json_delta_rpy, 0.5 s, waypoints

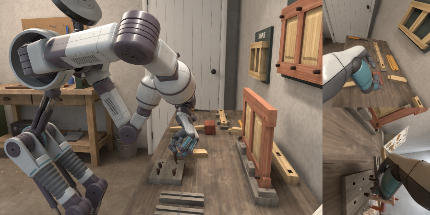R 599 -195 82, -50 -41 -76, 64 -77 -1, 0, tips 24 42 133, 27 69 135, 9 54 83. L 646 302 259, 73 -13 -67, -2 -98 18, 12, tips 24 -35 133, 26 -81 136, 9 -54 93. Base. Camera 709 -1045 466, -18 96 -22, 98 18 -2

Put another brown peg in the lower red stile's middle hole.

{"right": {"position": {"x": -0.2, "y": 5.5, "z": -1.0}, "rotation": {"roll": 2.4, "pitch": -3.8, "yaw": -0.6}, "thumb": {"thumb_x": 1.0, "thumb_y": 10.0, "thumb_z": -4.0}, "index": {"index_x": 1.9, "index_y": -10.0, "index_z": -4.7}, "middle": {"middle_x": 0.0, "middle_y": 2.0, "middle_z": -4.4}}, "left": {"position": {"x": -0.2, "y": 0.4, "z": -0.4}, "thumb": {"thumb_x": 0.5, "thumb_y": -0.4, "thumb_z": -0.3}, "index": {"index_x": -0.2, "index_y": -0.3, "index_z": 0.6}, "middle": {"middle_x": 0.0, "middle_y": -0.2, "middle_z": -0.6}}}
